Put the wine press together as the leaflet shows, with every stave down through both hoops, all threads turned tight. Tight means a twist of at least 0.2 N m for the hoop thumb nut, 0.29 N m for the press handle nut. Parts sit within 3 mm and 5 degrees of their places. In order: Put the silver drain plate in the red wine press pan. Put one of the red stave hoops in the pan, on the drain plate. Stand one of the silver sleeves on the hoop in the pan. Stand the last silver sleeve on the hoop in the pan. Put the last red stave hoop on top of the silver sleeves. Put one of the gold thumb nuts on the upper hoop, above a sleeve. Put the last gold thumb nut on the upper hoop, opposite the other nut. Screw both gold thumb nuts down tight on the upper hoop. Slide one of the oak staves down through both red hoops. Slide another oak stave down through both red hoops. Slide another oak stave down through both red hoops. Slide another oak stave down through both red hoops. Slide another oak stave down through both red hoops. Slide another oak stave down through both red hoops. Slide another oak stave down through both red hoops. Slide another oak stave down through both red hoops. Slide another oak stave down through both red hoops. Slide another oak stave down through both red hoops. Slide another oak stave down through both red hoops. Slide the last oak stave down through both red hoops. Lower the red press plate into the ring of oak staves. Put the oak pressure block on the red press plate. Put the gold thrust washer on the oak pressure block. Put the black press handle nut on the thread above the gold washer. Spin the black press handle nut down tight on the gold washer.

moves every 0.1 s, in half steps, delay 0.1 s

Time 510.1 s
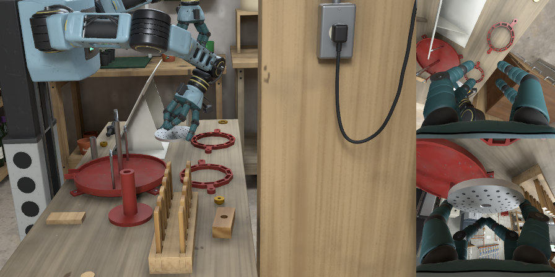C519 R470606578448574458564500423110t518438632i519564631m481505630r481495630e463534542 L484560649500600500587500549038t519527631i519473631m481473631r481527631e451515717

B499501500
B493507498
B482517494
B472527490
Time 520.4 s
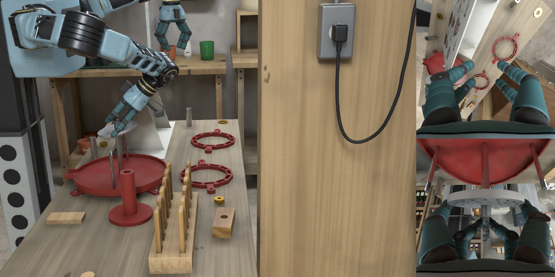C519 R428605587430572501497499400109t519438632i519563631m481505630r481495630e425533529 L468560661500600500589500546038t519527631i519473631m481473631r481527631e438515731

Ri503475505
Ri503475505
Ri503475505
R492502499i503475505
R492510499i503475504
R492518499i503475504
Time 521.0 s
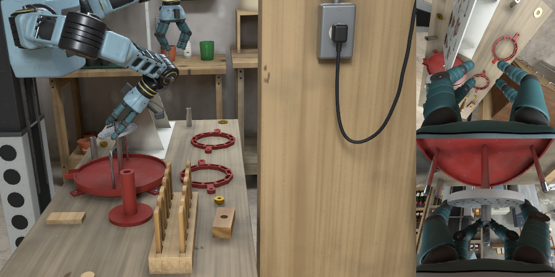C519 R428605587431572501497499400109t519438632i519563632m481505630r481495630e425534529 L468560661500600500589500546038t519527631i519473631m481473631r481527631e438515731

R492522497497500501500i503475504
R492520497i503475505
R492514499i503476505
R492508499500500500500i503476504
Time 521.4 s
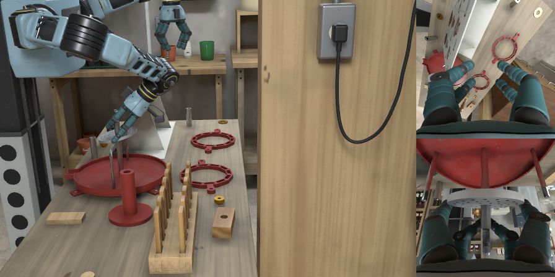C519 R428609587430572501497498400109t519438632i519563632m481505630r481495630e426535530 L468560661500600500589500546038t519527631i519473631m481473631r481527631e438515731

Ri503476504
Ri503475505
Ri503476505
R494506498i503476505
R494524498i503476505
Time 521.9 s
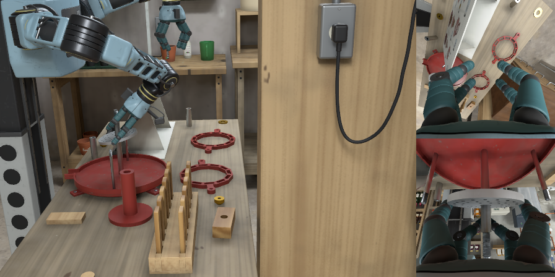C519 R428609587431572501497498400109t519438632i519563632m481505630r481495630e426535530 L468560661500600500589500546038t519527631i519473631m481473631r481527631e438515731

R494546498i503476504
R494566498i503476504
R494576498i503476504e519532524
R494580500i503476504
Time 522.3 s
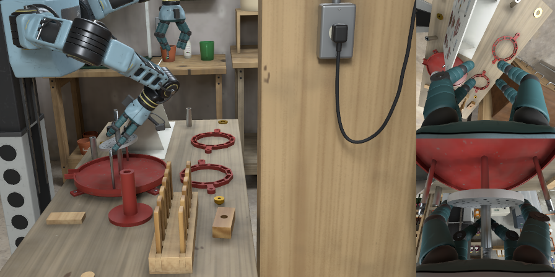C519 R428618587430572501497498400109t519438632i519563632m481505630r481495630e428540533 L468560661500600500589500546038t519527631i519473631m481473631r481527631e438515731

R494580500i503476504
R494580500i503476504
R494580498i503476505
R494580498i503476505
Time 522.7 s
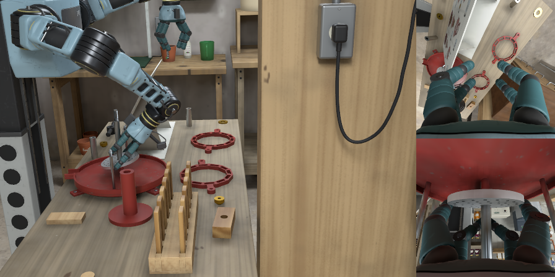C519 R428632587430571501497498400109t519438632i519563631m481505630r481495630e431547537 L468560661500600500589500546038t519527631i519473631m481473631r481527631e438515731

R494578498i503476505
R494570498501500498500i503476504
R491574497t503516504i500472505e507538528
R501500498501500503500 L504500495
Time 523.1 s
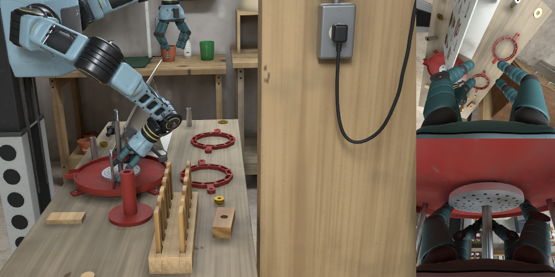C519 R428639587431572502496498400110t514439632i519565631m481505630r481495630e431550539 L467559661500600499589500546038t519527631i519473631m481473631r481527631e438515731

hold
hold
hold
hold
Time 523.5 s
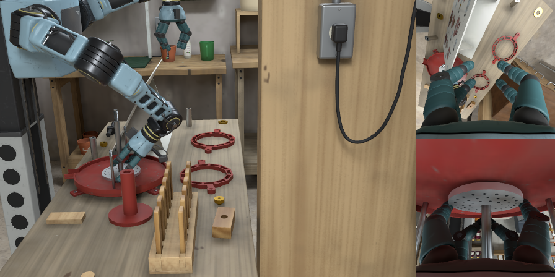C519 R428638587429571502496499400109t516438632i519563632m481505630r481495630e431550539 L468559660500600500589500546038t519527631i519473631m481473631r481527631e438515730

Rt501508502i500487503m500490495r500510495
Rt499500500i500499500m500501500r500501500
Rt499498500i500501500m500502500r500498500
Rm500504500r500496500
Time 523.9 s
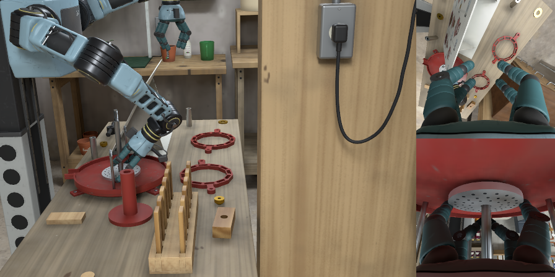C519 R428638587430571502496499400111t516437632i519564631m481507630r481494630e431550539 L468559661500600500589500546038t519527631i519473631m481473631r481527631e438515730

Rt501499500i500501500m500515500r500484500
Rt502499500m500537501r500462501
Rt503498499i500501500m500547501r500453501
Rm500545500r500454500
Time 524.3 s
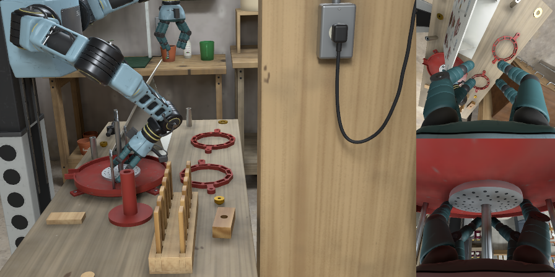C519 R428638587430571502496499400112t516436632i519565631m481527632r481473632e431550539 L468559661500600500589500546038t519527631i519473631m481473631r481527631e438515731

Rt503498499i500501500m500531498r500469498
Rt503498499m500517498r500483498
Rt503498500
Rt503499500
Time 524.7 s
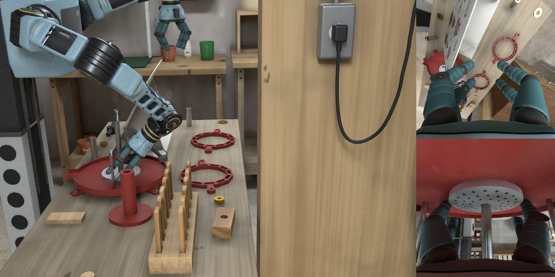C519 R428638587430571502496499400112t518433631i519566631m481564631r481436631e431550539 L468559661500600500589500546038t519527631i519473631m481473631r481527631e438515730

R506496500
R519484500
R529462502497492490500t502501500
R530436504500480477500t500501500
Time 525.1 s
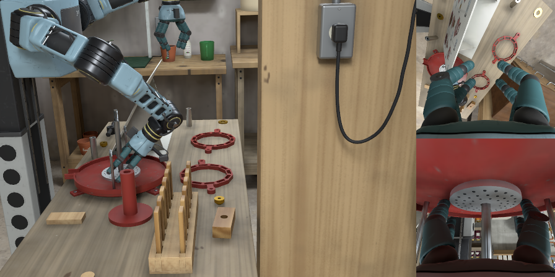C519 R430637587430571502496499400112t520433631i519567631m481566631r481434631e432549539 L468559661500600500589500546038t519527631i519473631m481473631r481527631e438515730

R533418508503464456500t498501500
R540410512509450439500e492414476
R550410515515440429500e483418475
R556414516521434427500
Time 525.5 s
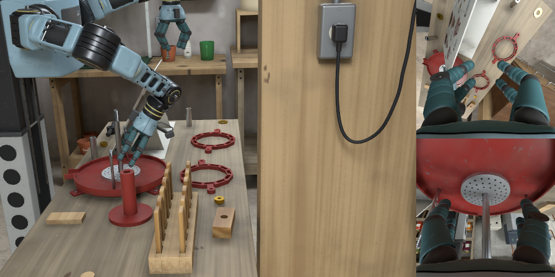C519 R438623588454588491519500402112t519434631i519567631m481566631r481434631e430535534 L468559661500600500589500546038t519527631i519473631m481473631r481527631e438514731

R558422516526438433500
R555430513527448446500
R543448511522464463500
R524472504511480481500
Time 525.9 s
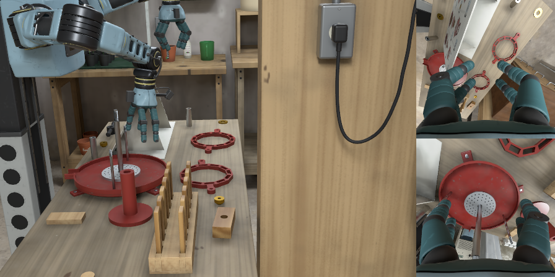C519 R449610591495600496553499415112t519434631i519567631m481566631r481434631e422528527 L468559661500600500589500546038t519527631i519473631m481473631r481527631e438515731

hold
R501498503
hold
hold
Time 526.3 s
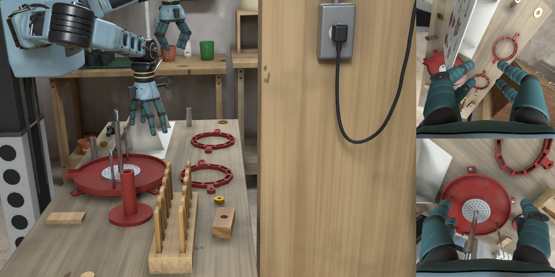C519 R452607591500600499558499418112t519434631i519567631m481566631r481434631e421528526 L468559661500600500589500546038t519527631i519473631m481473631r481527631e438515731

B501499504
B503497515
B506493531
B509490547
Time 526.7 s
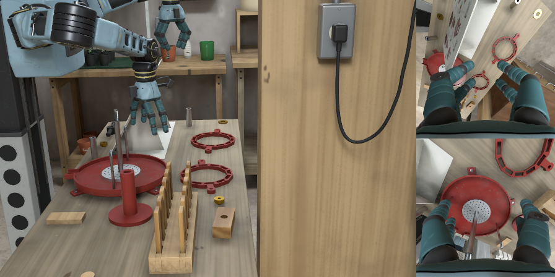C519 R453607593500600499560499420112t519434631i519567631m481566631r481434631e427528527 L468559663500600500588500548038t519527631i519473631m481473631r481527631e435515732

B512488559
B513487566
B514486570
B513486569
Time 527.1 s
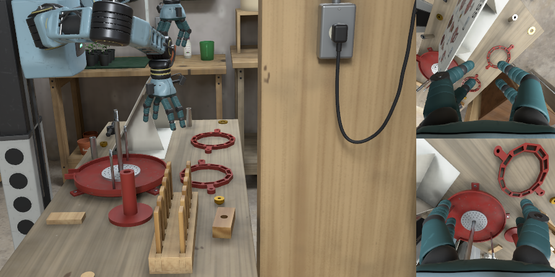C519 R466608605500600499573499432112t519434631i519567631m481566631r481434631e452528536 L468559676500600500578500563038t519527631i519473631m481473631r481527631e422515739

B512487563
B510489553
B508492540
B505495524
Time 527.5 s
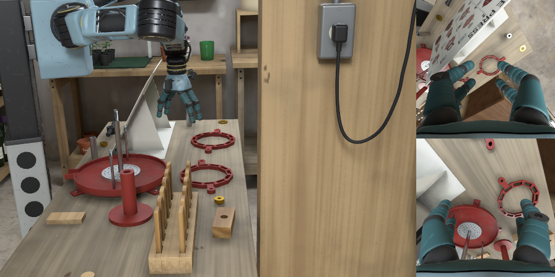C519 R475607618500600499584499445112t519434631i519567631m481566631r481434631e472528547 L464559689500600500565500576038t519527631i519473631m481473631r481527631e409514743

hold
hold
hold
hold
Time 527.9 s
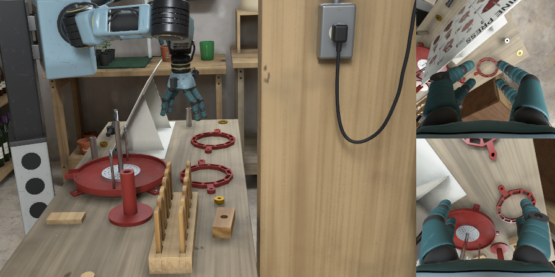C519 R476607620501600499585499448112t519434631i519567631m481566631r481434631e474528548 L463559691500600500563500577038t519527631i519473631m481473631r481527631e408514743

hold
R518508521500496500500t500503500i500496500m500496500r500504500
R538516543500492500500t500513500i500488500m500487500r500513500
R557524567500486500500i500488500
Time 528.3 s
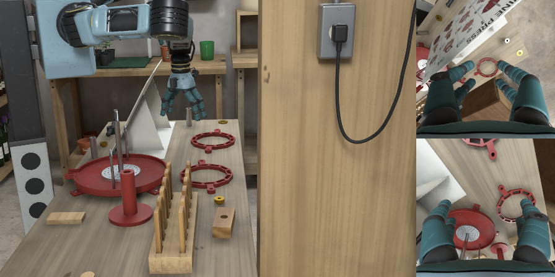C519 R478608622500600499586499449112t519436631i519565631m481564631r481436631e476528552 L464559690500600500563500577038t519527631i519473631m481473631r481527631e408515743

R564528578500482500500t500512500i500489500m500488500r500512500
R562530590503480499500t500512500i500489500m500488500r500511500
R550534598503478499500t500512500i500489500m500488500r500512500e523522603
R527534605503478499500t500512500i500489500m500488500r500512500e516524610
